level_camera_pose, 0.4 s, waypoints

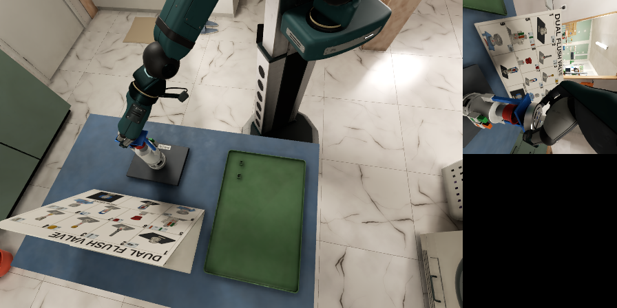R -322 496 289, -63 76 17, -26 0 -97, 35, tips 15 12 125, 15 79 126, 6 43 74. Base. Camera 1582, -7 91 40, 100 7 0
R420624322437576517474500403035t500500500i500500500m500500500 B500500500

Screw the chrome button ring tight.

R419624322480597515436499423019t500504500i500495500m500500497
